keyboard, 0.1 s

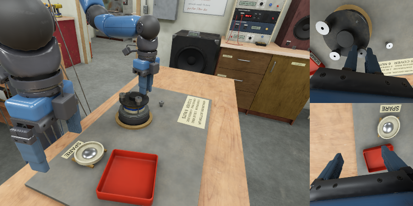R -174 258 244, 0 100 0, 18 0 98, 94. L -16 298 586, 0 100 0, 63 0 78, 22. Base. Camera 1287, 4 52 85, 100 -7 0

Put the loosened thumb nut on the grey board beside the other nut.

L> q12 x22
